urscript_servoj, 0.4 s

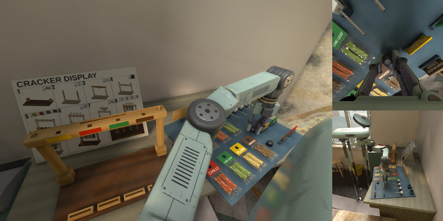R joints 58 104 96 45 76 95 -51, 333 -674 46, 0 0 -100, -79 -61 0, 23. Torso joints 610. Base. Head -40 36. Camera 223 -56 495, 62 -52 -59, -64 -76 0
servoj([1.0203, 1.8109, 1.6829, 0.7786, 1.3252, 1.6603, -0.8854])
rq_move(206)
set_torso([0.610])
set_base([0.000, 0.000, 0.0000])
set_head([-0.7005, 0.6282])

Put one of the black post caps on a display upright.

servoj([0.9560, 1.9060, 1.6345, 0.8442, 1.2801, 1.7423, -0.9026])
rq_move(229)
